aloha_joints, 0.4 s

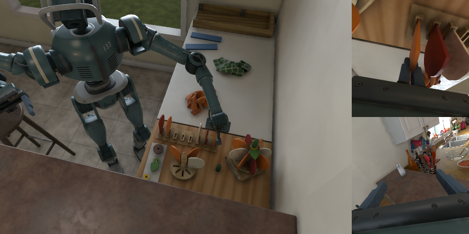R joints 50 127 -24 143 50 -25 -91, 399 -333 1367, 99 7 -9, 6 -99 -15, 110. L joints 73 38 -85 54 -109 98 -30, 527 396 911, -27 28 -92, -73 -69 0, 5. Torso joints 469. Base. Camera 1001 -129 1967, -50 30 -81, 52 85 0
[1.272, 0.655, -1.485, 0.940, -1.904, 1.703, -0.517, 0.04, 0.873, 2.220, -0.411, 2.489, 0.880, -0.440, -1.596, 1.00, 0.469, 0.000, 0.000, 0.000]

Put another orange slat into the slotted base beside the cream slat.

[1.305, 0.678, -1.479, 0.984, -1.895, 1.748, -0.507, 0.00, 0.874, 2.222, -0.412, 2.489, 0.881, -0.439, -1.597, 1.00, 0.469, 0.000, 0.000, 0.000]
